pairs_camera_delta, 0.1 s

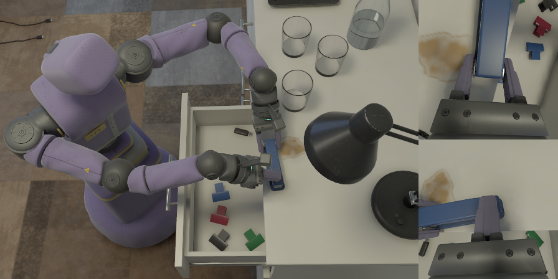R 161 90 1081, 88 18 44, 4 89 -45, 0. L 156 16 1153, 14 90 41, -99 16 0, 35. Camera 1218, -7 -45 -89

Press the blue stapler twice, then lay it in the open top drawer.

R: position x=-1 y=-8 z=-14 rotation rx=-0.1 ry=-0.8 rz=+0.2 grip=+1 | L: position x=+0 y=+1 z=+0 rotation rx=-0.2 ry=-0.1 rz=+0.0 grip=-35
